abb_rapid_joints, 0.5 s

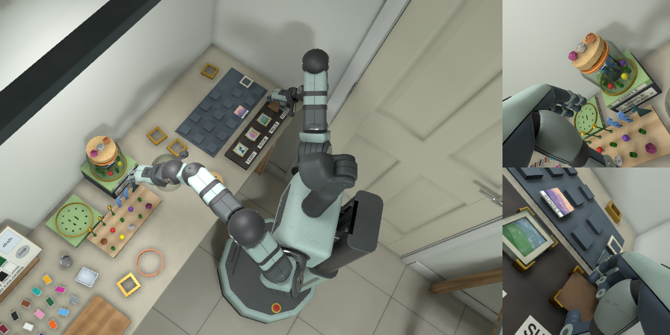R joints 150 48 -76 120 -51 12 -61, 241 -538 22, -1 0 -100, 95 -30 -1, 26, tips 13 13 91, 13 65 91, 5 37 55, -8 35 48. L joints 152 -5 32 93 29 -22 7, 561 37 267, 0 0 -100, -100 0 0, 81, tips 13 10 103, 18 -89 104, 3 -89 105, -11 -90 102. Torso joints 703. Base. Camera 278 449 1526, -1 -41 -91, -95 -28 14
T_ROB_R: MoveAbsJ [150.0,47.8,-75.8,120.4,-51.0,11.5,-61.1], vmax, fine, tool0;
T_ROB_R: g_MoveTo 26.0;
T_ROB_R: Set_thumb [13.4,12.7,90.9];
T_ROB_R: Set_index [13.2,65.5,91.5];
T_ROB_R: Set_middle [5.2,37.0,54.6];
T_ROB_R: Set_ring [-8.1,35.5,48.1];
T_ROB_L: MoveAbsJ [152.1,-4.8,31.9,92.9,29.0,-22.5,6.8], vmax, fine, tool0;
T_ROB_L: g_MoveTo 80.6;
T_ROB_L: Set_thumb [12.6,10.3,103.3];
T_ROB_L: Set_index [17.8,-89.0,104.3];
T_ROB_L: Set_middle [3.4,-89.5,105.3];
T_ROB_L: Set_ring [-10.6,-90.1,102.1];
Set_torso [702.7];
Set_base [0.0,0.0,0.0];

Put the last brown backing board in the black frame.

T_ROB_R: MoveAbsJ [149.7,48.8,-75.2,120.0,-50.8,12.1,-61.5], vmax, fine, tool0;
T_ROB_R: g_MoveTo 10.9;
T_ROB_R: Set_thumb [13.4,15.8,90.5];
T_ROB_R: Set_index [13.9,62.1,91.0];
T_ROB_R: Set_middle [5.2,37.0,55.1];
T_ROB_R: Set_ring [-8.1,35.5,48.0];
